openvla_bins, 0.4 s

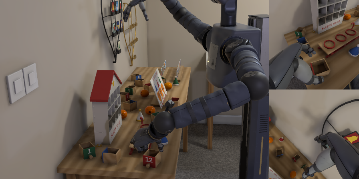R 9 -387 1894, 4 96 29, -100 6 -6, 96, tips 15 -12 123, 21 106 124, 4 106 125, -13 107 122, -28 104 102. L 59 219 1306, 26 68 69, 90 9 -43, 72, tips 15 -3 124, 24 -90 125, 6 -90 125, -10 -40 66, -21 -39 60. Base. Camera 667, -4 -96 -29

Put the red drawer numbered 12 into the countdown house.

128 128 128 128 128 128 255 128 128 128 128 128 128 128 128 128 128 128 128 128 128 128 128 135 129 129 128 128 178 128 124 128 128 132 128 128 131 128 128 128 128 128 128 128 128 128 128
